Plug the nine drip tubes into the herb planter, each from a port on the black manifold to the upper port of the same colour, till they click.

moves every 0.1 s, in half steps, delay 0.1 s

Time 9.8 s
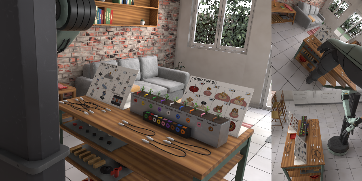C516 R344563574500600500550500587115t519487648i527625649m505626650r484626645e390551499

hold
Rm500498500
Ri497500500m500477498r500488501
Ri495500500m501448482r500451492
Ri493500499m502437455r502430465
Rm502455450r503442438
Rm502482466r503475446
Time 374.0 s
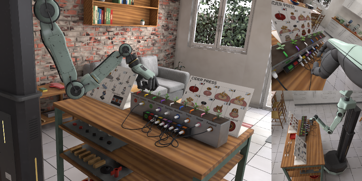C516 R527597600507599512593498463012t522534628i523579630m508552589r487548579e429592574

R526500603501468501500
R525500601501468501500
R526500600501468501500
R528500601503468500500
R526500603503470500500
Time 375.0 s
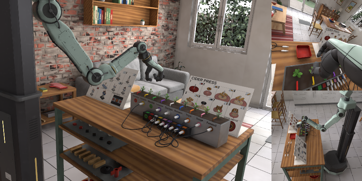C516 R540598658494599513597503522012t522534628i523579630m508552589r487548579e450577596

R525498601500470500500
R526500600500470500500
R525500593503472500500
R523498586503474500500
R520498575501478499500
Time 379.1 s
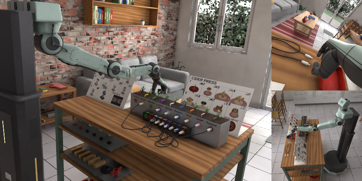C516 R551638702488599508577505564012t522534628i523579630m508552589r487548579e471577621

R499512499
hold
R500500500
hold
hold
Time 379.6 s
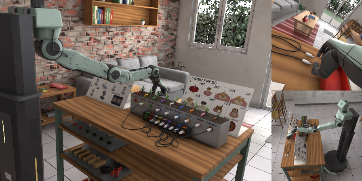C516 R551641702488599508577505564012t522534628i523579630m508552589r487548579e471580621

R490512507498498496500
R479522513497498492500
R469534520496498490500
R469542523494498489500
R481542515497498492500
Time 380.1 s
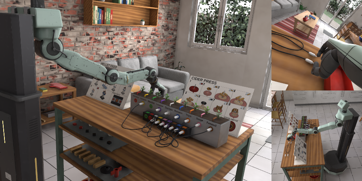C516 R546647705494600505576502565012t522534628i523579630m508552589r487548579e465587623

R492538506498498496500
R497528500
R499520499
R497522497i500500501
hold
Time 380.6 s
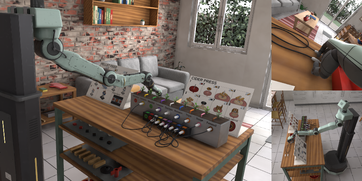C516 R545652707498600505576499565012t522534628i523578629m508552589r487548579e464588623

Ri500500502
R496520499
hold
Rt500501500i500500501
Rt500505500i500496501
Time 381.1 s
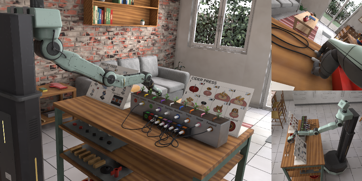C516 R545652707498600505576498565011t522534628i524577630m508552589r487548579e464588623

hold
R496520496496500504500i500496501
Rt500502500i500496500
Ri500496500
Rt500502500i500496500
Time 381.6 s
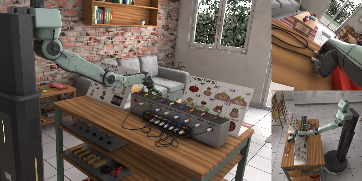C516 R545652707499600506576497565004t522540629i524573630m508552589r487548579e464588623

Rt500503500i500496501
Rt500503500i500497501
Rt500504500i500497501
Rt500503498i500499499
Rt501510494i501492496m500500497r500501497
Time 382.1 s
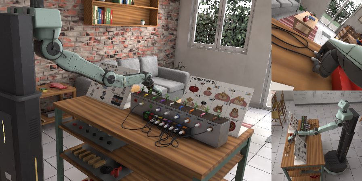C516 R545652707499600506576498565000t522541630i525568630m508552589r487548579e464588623

Rt502517490i503486492m500500496r500500496
Rt503519489i503485492m500500496
Rt503516492i502490497m500500496r500500497
Rt502512495i501494500m500500496r500500497
Rt501509497i500496501m500500496r500500497
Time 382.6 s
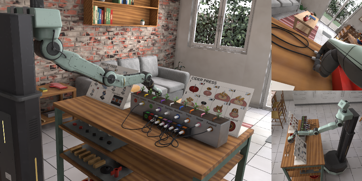C516 R545652707498600505576499565000t522546626i526561625m508552583r487549574e464587623

Rt501507498i500498502r500501497
Rt501504499i500500502m500501499
Rt500501500i499502503m500501501r500501501
R497518497m500500503r500500503
R498502496m500500503
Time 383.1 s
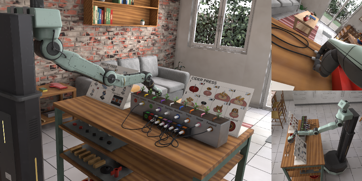C516 R545652707497600505576499565000t522546627i526561626m508553581r487550572e464587623

R503484491t501503499m500500503r500500502
R515462481500500503500i500500502
R525442471502502504500t501504499i500498500
R530438463502502507500t501504498i501497499m500500499
R529442461502502507500t501505498i501496499r500500499
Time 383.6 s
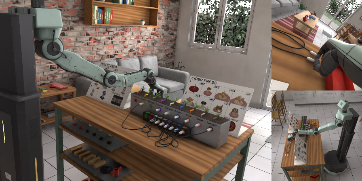C516 R549643702495600505576501565000t522547627i525563629m508553584r487550575e467587620

R526444461t501505498
R516450466499504501500t500501500i499500501m500500496r500500497
R505470480r500501497
Rm500500498r500500498
Rm500500501r499500500
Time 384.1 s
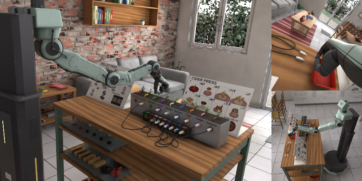C516 R553631694493600505578502563000t522547628i525563630m508553580r487550571e469587617

R501500501r500500501
Rr500500501
Rm500500501
hold
R497506506t500501500i500500499m500500501r500500501
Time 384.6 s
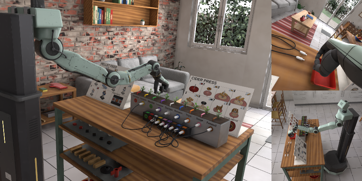C516 R553631694493600505578503563000t522547628i525563630m508553581r487550572e469587617

R493520519501498501500t500496500i499506500m500500503r500499503
R488536533504496501500t500490501i498512501r500499506
R483550547507496501500t500488502i498513501m500500503r500499506
R476558549501490496500t500491501m499500503
R468556539494480483500t500496499m499500505
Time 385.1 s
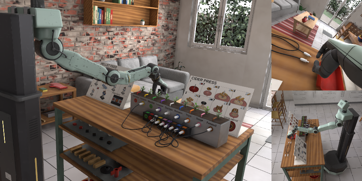C516 R550640702491599507576502565009t522537630i524576631m508553585r487549579e468584621

R468548528491476478500t500499499
R478544512494484483500i500501500
R484534502497494492500
R487526490497498500500
R488518489497502503500
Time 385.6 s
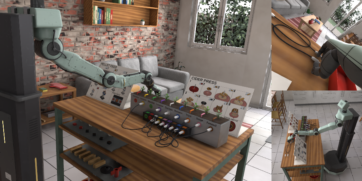C516 R544652706504600501566497575012t522535629i523578631m508553589r487549579e462591621

R486516486493506504500
R487516488492506506500
hold
R499504499
hold
